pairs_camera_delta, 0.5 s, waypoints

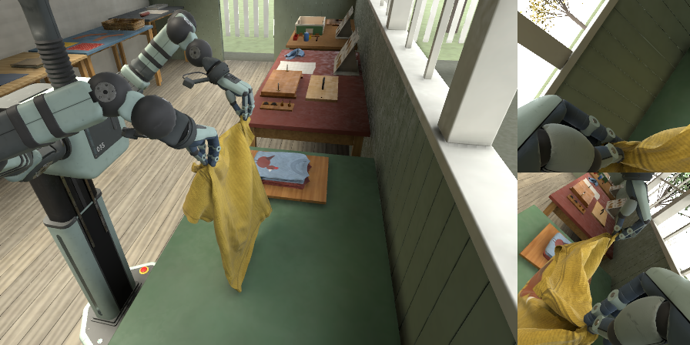R -120 -26 701, 10 73 68, 45 -64 62, 0, tips 10 39 103, 18 40 105, 5 45 107, -11 38 103. L -42 -157 884, 20 84 50, -90 -5 44, 0, tips 13 -36 105, 18 -45 106, 5 -42 106, -11 -38 102. Base. Camera 1610, -2 -82 -58

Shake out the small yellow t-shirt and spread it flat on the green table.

R: position x=+7 y=-43 z=-46 rotation rx=+0.5 ry=-3.6 rz=-3.1 grip=+1 thumb thumb_x=+7 thumb_y=+33 thumb_z=-21 index index_x=-3 index_y=-20 index_z=-11 middle middle_x=-1 middle_y=-14 middle_z=-8 ring ring_x=+0 ring_y=+0 ring_z=+0 | L: position x=-10 y=-48 z=-32 rotation rx=-0.2 ry=-3.6 rz=-4.0 grip=+1 thumb thumb_x=+6 thumb_y=-36 thumb_z=-23 index index_x=-3 index_y=+25 index_z=-13 middle middle_x=-1 middle_y=+11 middle_z=-7 ring ring_x=+0 ring_y=+0 ring_z=+0
